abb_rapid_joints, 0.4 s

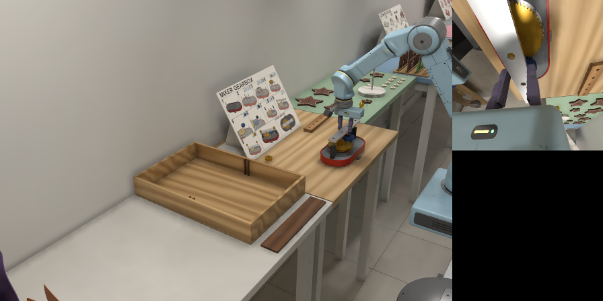R joints -20 26 -20 109 -4 56 69, 523 40 967, 0 0 -100, 100 1 0, 29. Torso joints 488. Base. Camera -121 1568 1702, 56 -70 -46, -79 -61 -4
MoveAbsJ [-19.8,25.6,-19.5,108.8,-3.6,55.5,69.1], vmax, fine, tool0;
g_MoveTo 29.0;
Set_torso [487.7];
Set_base [0.0,0.0,0.0];

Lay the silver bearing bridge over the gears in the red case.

MoveAbsJ [-19.5,26.4,-19.2,109.4,-2.6,53.9,69.0], vmax, fine, tool0;
g_MoveTo 18.5;
Set_base [0.0,0.2,0.0];
